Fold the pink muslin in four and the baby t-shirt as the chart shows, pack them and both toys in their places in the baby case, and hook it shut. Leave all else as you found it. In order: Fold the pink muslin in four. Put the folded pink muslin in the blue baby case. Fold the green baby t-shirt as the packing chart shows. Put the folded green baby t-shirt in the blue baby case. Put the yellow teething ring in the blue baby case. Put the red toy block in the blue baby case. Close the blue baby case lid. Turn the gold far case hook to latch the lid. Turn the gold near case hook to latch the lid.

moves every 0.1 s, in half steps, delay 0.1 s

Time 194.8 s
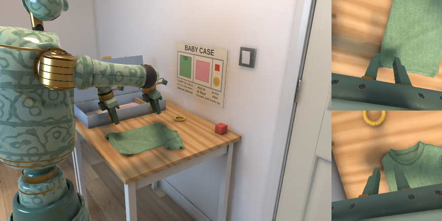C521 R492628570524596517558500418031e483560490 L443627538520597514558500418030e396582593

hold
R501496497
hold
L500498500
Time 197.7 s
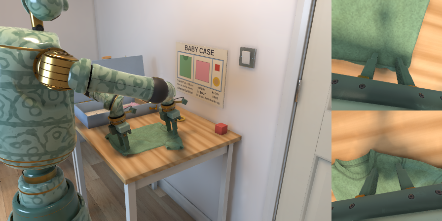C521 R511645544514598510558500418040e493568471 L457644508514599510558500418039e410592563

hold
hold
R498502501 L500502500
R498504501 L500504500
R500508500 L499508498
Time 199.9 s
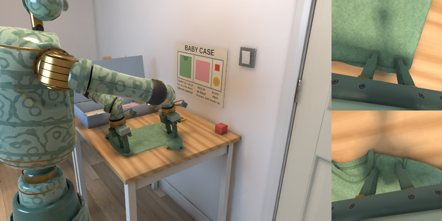C521 R511648544514598510558500418040e491570471 L457647508514598510558500418039e409594563

hold
R500502500 L499502498
R500504500
L500502500
L500502500
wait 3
R498504501500500500492 L500502500500500500493
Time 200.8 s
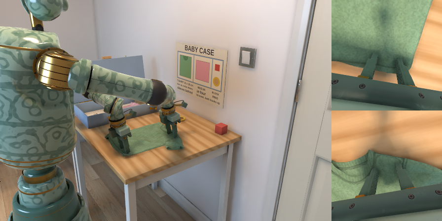C521 R511648544515598510558500418040e491570472 L457647508514598510558500418039e409594563

hold
hold
R499504498
R499504498501500502492 L500502500500500500490
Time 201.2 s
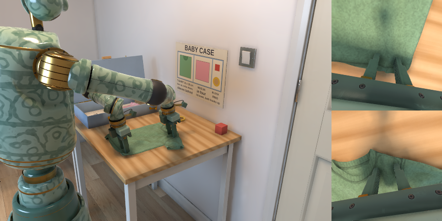C521 R511648544515598510558500418032e491570472 L457647508514598510558500418032e409594562

L500502500500500500490
hold
hold
R500504500500500500492 L500502500500500500493
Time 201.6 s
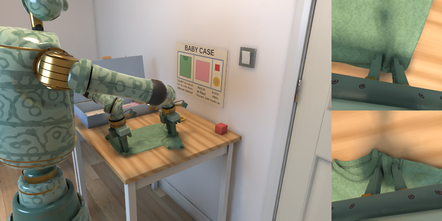C521 R511648544514598510557501418024e491570471 L457647508514598510558500418022e409594562

hold
hold
hold
R499504498500500500493 L500502500499500498493
hold
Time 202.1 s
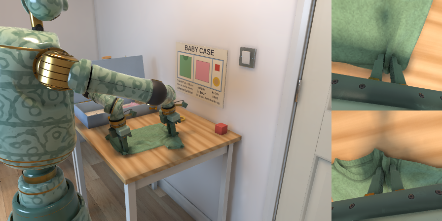C521 R511648544514598510557501418016e491570472 L457647508514598510558501418016e409594562

hold
hold
R499504498500500500495 L500502500500500500495
hold
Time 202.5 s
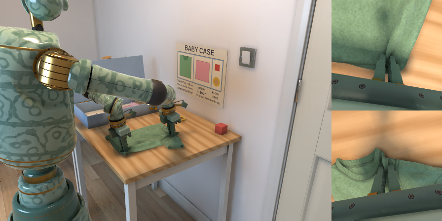C521 R511648544514598511557501418004e491570471 L457647508515598510558500418004e409594563

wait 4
R500500500 L498500501
R498496501 L498496501
R497492503 L497490503
R497484503 L497484503
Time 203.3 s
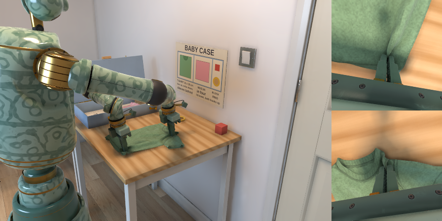C521 R510648544514598510557501418004e492569471 L457646508515598510558500418004e409594563

R495478504 L496478506
R496472506 L496474506
R494470506 L494472506
R493468509 L493470509
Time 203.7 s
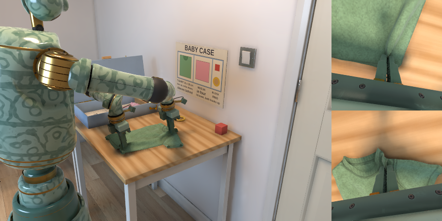C521 R510642545514598511557501418004e493566472 L456641510515598510558500418004e410591565

R493468509 L493470511
R493468509 L493468509
R493468509 L491468510
R491468510 L491470510
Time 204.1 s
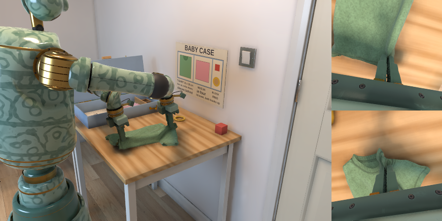C521 R509637547514598511557501418004e493564472 L455635511515598510558500418004e411589568

R490470512 L491470512e503486514
R491470512 L491472512
R490472512 L490474514
R486474516 L487474517
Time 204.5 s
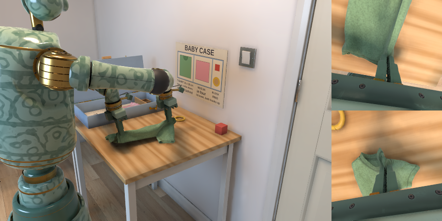C521 R506630550514598511557501418004e493559474 L453629514515598510558500418004e412584572

R484474521497500499500 L484474521501500502500
R482472526 L482474526
R480472528 L479474529
R477472532 L477472530
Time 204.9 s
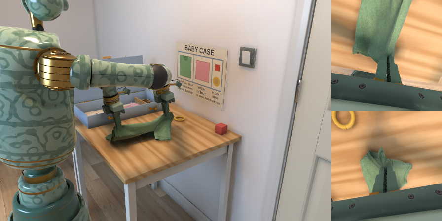C521 R503624555514599510557500418004e491556479 L449623519515598510558500418004e411579579

R477472530 L477472532e489480534
R477472530 L477474532e486482533
R479474529 L479476531e486482533
R479478529 L480478528
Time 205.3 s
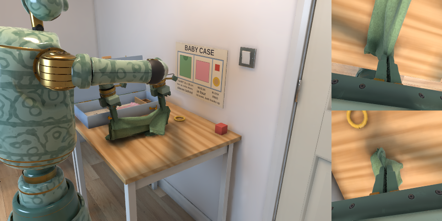C521 R498619562514599510557500418004e488553485 L445618526515598510558500418004e408575586

R482480526 L481480524
R484482521 L484484521
R488488515 L488488515
R493494509 L493492509
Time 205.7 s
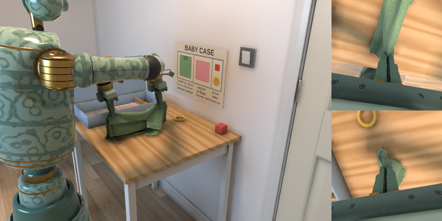C521 R495615566514599510557500418004e486551489 L441615531515598510558500418004e406572591

R497496503 L497496503
hold
hold
hold
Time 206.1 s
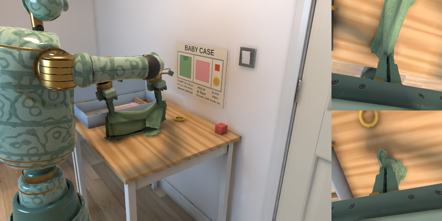C521 R495615567514599510557500418004e485551490 L441614531514598510558500418004e406571591

hold
hold
hold
hold
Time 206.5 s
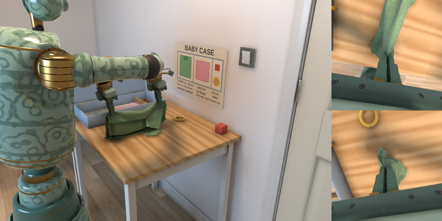C521 R495615567514599510557500418004e485551490 L441614531514598510558500418004e406571591

R497498503503500503500 L498500501
R495498504508498504500 L497498503501500502500
R494498506513498508500 L494498506503500503500
R493498509517498511500 L495498508505500502500
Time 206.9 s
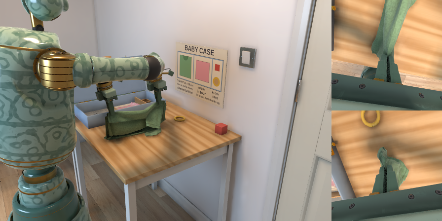C521 R494615567512598513558504419004e486552489 L441614532514599511558501418004e406571591

R491496512520498514500 L493498509505500502500
R490496512523498515500 L491498512506500504500
R490494512525498516500 L490498512506498504500
R490494512525498516500 L491498512506498504500
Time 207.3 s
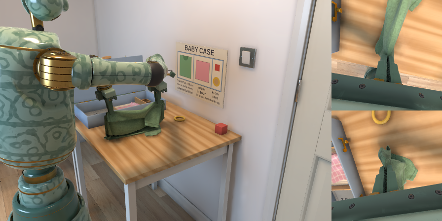C521 R492614570501596530557524422004e490557482 L439614534511598515558506419004e406567592

R490494512523496515500 L491498510506500504500
R491496512520496514500 L493498509
R495496508514498510500 L494498506503500503500e502482506
R496496506509500507500 L496498506e503480503
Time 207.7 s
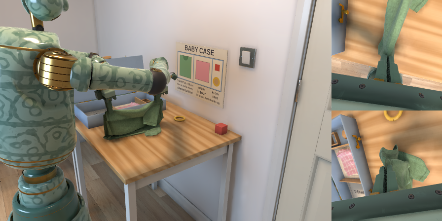C521 R491614572491590542556540427004e491562477 L438614536509598518558510419004e407565593

Le503486501
R500500500503500501500 L498500501
hold
hold
